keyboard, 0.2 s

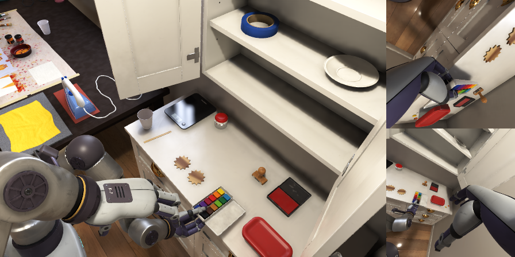R -103 513 228, 0 100 0, 94 0 35, 106, tips 16 -12 136, 28 115 137, 5 116 138, -18 116 134. L 33 973 457, 87 2 50, 2 -100 0, 12, tips 17 -36 137, 24 -64 138, 5 -64 138, -13 -62 134. Camera 1043, 0 75 66, 100 0 0

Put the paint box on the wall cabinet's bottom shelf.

L> d6 r46 w12 x12 thumb 2 -16 -7 index 0 10 -4 middle 0 6 -3 ring 0 2 0
